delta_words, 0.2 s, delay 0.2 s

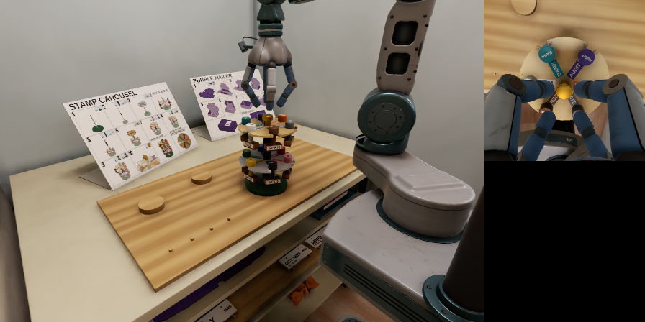R 69 174 737, -1 100 0, 100 1 0, 44, tips 0 -31 157, 31 0 157, 0 31 157, -31 0 157. Base. Camera 452, -1 43 90, 100 2 0

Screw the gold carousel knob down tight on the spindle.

R right 8 up 33 near 9 ccw 43t500500500i501500501m500500500r499500500 B500500500
